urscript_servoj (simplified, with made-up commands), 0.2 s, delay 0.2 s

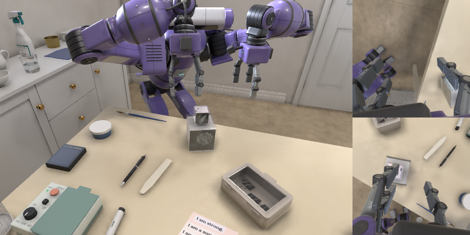R joints -27 127 108 118 97 -107 87, 551 -229 953, 38 -17 -91, -41 -91 -1, 66. L joints 149 68 -75 112 -65 99 -33, 536 50 893, 0 0 -100, 92 -39 0, 112. Torso joints 150. Camera 1108 -546 1274, -74 38 -55, 46 89 0
right: servoj([-0.4677, 2.2120, 1.8851, 2.0636, 1.6883, -1.8677, 1.5130])
right: rq_move(124)
left: servoj([2.6052, 1.1800, -1.3066, 1.9619, -1.1326, 1.7245, -0.5749])
left: rq_move(32)
set_torso([0.150])

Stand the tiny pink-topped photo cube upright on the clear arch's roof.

right: servoj([-0.4504, 2.0374, 1.9545, 2.1843, 1.7778, -1.9188, 1.4768])
